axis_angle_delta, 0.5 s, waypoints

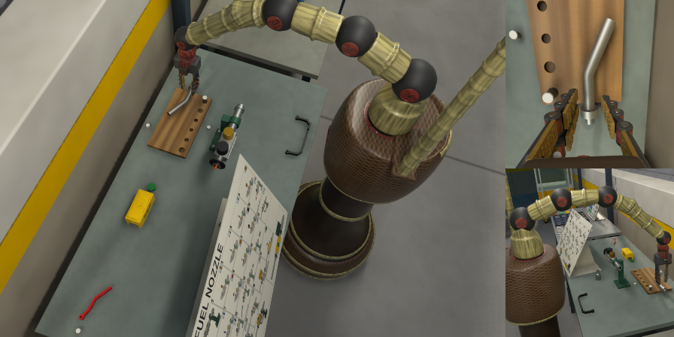R 784 -123 78, 1 0 -100, 100 -9 1, 36. Base. Camera 406 936 1556, 2 -46 -89, -97 -23 9

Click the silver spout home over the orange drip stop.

position: -0.1 0.0 -4.0; rotation: 0.39 0.92 -0.01 0.5
base: 0.0 0.0 0.0
